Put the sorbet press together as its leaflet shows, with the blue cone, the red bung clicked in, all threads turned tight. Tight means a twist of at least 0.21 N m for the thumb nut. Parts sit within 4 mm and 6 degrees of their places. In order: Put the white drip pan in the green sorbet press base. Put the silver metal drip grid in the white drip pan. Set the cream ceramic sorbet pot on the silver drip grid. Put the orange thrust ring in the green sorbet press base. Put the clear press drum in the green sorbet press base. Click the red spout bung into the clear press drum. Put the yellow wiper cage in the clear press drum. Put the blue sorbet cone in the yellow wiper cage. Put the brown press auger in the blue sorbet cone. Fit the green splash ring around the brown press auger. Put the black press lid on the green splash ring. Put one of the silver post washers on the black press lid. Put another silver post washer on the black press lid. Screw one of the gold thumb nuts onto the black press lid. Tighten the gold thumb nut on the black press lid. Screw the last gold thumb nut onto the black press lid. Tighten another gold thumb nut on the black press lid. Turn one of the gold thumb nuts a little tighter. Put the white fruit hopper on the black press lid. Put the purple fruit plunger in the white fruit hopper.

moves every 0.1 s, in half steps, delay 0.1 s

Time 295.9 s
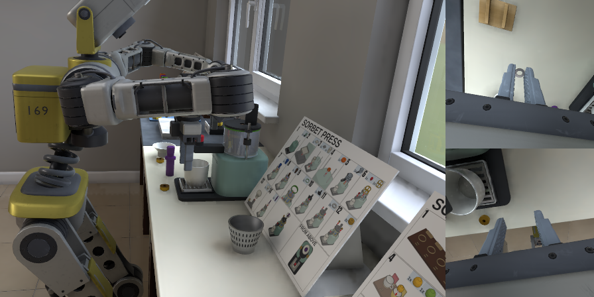C518 R480600511500600499529499404047e506535442 L497598615500600501526501403015e428538634

R445538578 L470434418
R448540575 L472434417498498501500
R456552560 L476438413498496501500
R466564544 L484440409e531460481
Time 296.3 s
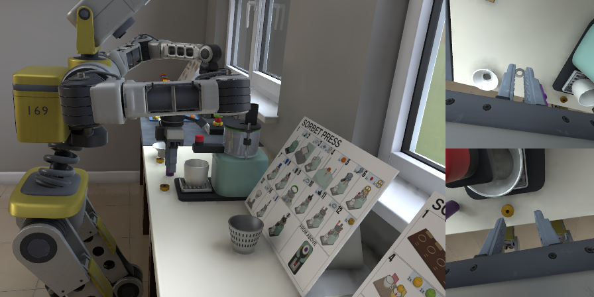C518 R468609527500600499529499404047e506541465 L490583597501600500528500404015e427533633

R482556525 L497444406498498501500e545452473
R495538507 L507450403498496501500
R500520500 L519458401498496501500
L530466402500496500500
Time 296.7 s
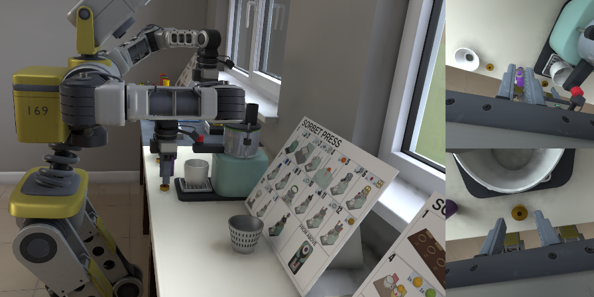C518 R464620532500600499529499404047e504548475 L490571576500600500531500405015e436524627

L541474406500496500500e572460437
L552482409499496498500e571466430
L562490412499496498500e572478427
L567498415e569488421
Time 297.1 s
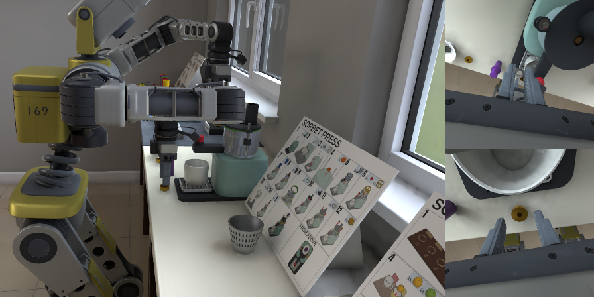C518 R465620532500600500529500404047e504548475 L500566555500600500534500406015e453515613

L570500418499496498500e564494418
L571500420e560500413
L569500421499498498500e553504408
L563504426500496500500
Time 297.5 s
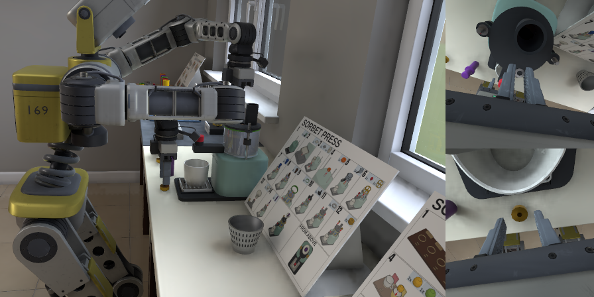C518 R465620532500600500529500404047e504548475 L515566536499600500536500407015e467513594

L544512450
L523518475
L510512494
hold
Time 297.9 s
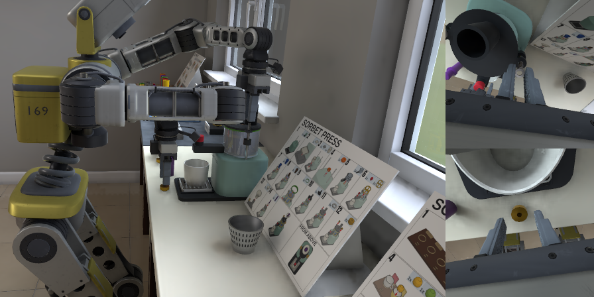C518 R465620532500600500529500404047e504548474 L523568526499600500538500407015e474516580

hold
hold
hold
L500508500
L500516500
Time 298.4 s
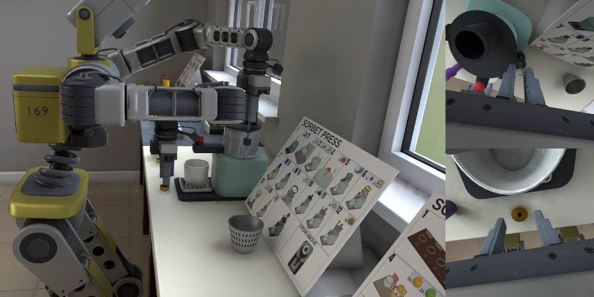C518 R465620532500600500529500404047e504548474 L523569526500600500538500407015e475516580

L503520500
L502520499500500497500
L500520500
L500516500
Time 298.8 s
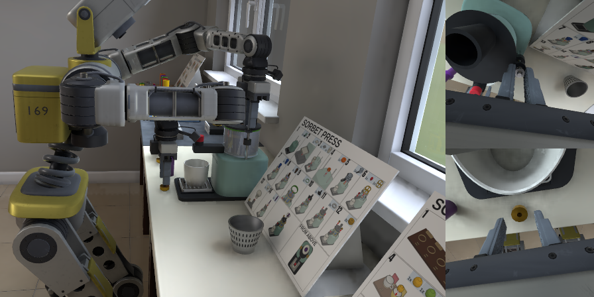C518 R465620532500600500529500404047e504548474 L523573526501600500538500407015e475518580

hold
L500502500
L500500500
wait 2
L500500500500500500510
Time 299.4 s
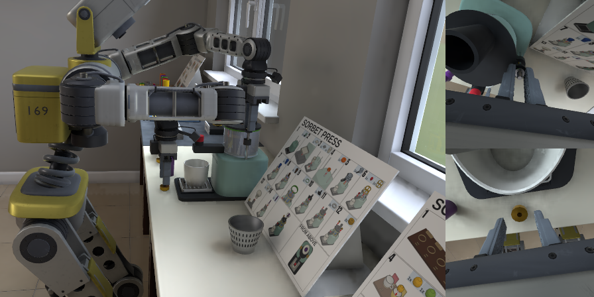C518 R465620532500600500529500404047e504548474 L523575526501600500538500407015e476519581

L500500500500500500509
hold
hold
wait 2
R500514500
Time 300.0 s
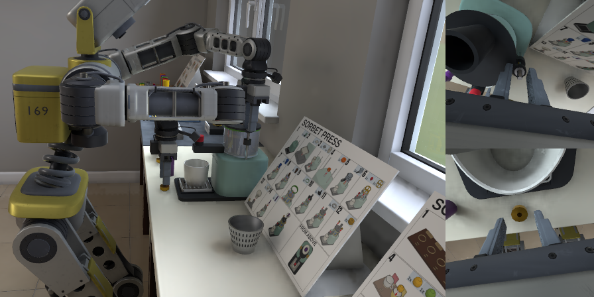C518 R465620532500600500529500404047e504548474 L523575526501600500538500407024e476519581

R500528500
R501532502
R501528502
R500518500
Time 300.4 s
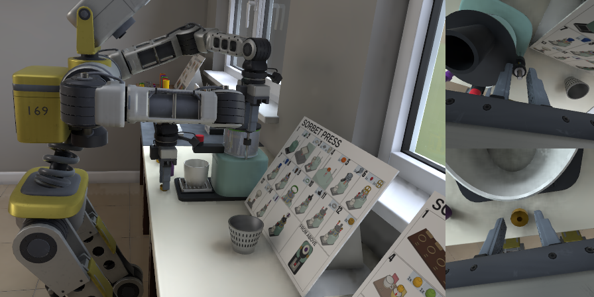C518 R465625532500600500529500404047e504551475 L523575526501600500538500407024e476519581

hold
hold
R500500500500502500473
hold
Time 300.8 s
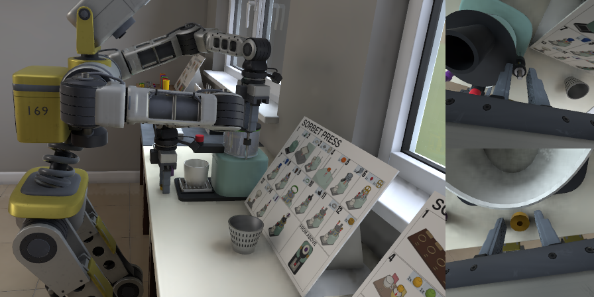C518 R465627532500600500529500404047e504552475 L523575526501600500538500407024e476519581

hold
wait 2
R502500499500500500490
hold
hold
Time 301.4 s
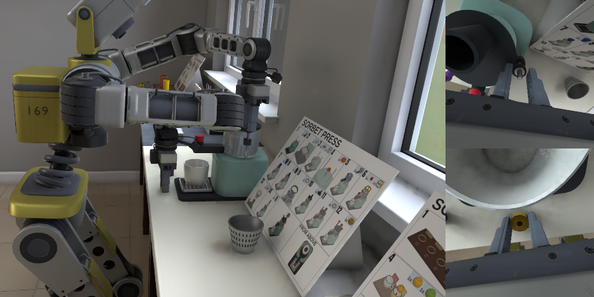C518 R465627532500600500528500404027e504552475 L523575526501600500538500407024e476519581

hold
L500484500
L498464501
L491438508498496501500e484466500
L479422518500490503522
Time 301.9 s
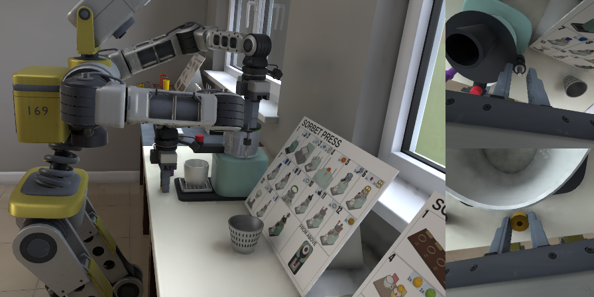C518 R465627532500600500528500404027e504552475 L523571526501600500538500407024e475518581

L455438540500480503500
L434468561498470504500
L424488571497466505500
L421498571495466507500
